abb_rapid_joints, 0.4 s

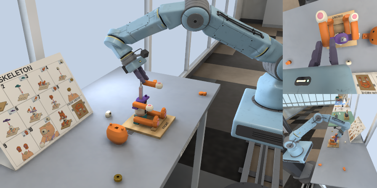R joints -33 57 -25 65 -17 126 -38, 552 232 178, -62 -2 -78, -1 100 -1, 20. Torso joints 546. Camera 103 1109 599, 41 -80 -44, -89 -46 0
MoveAbsJ [-32.6,57.3,-24.7,64.8,-17.2,125.6,-37.7], vmax, fine, tool0;
g_MoveTo 20.0;
Set_torso [545.6];

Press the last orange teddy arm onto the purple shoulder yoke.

MoveAbsJ [-32.9,60.3,-25.1,66.4,-12.2,119.4,-35.0], vmax, fine, tool0;
g_MoveTo 11.8;
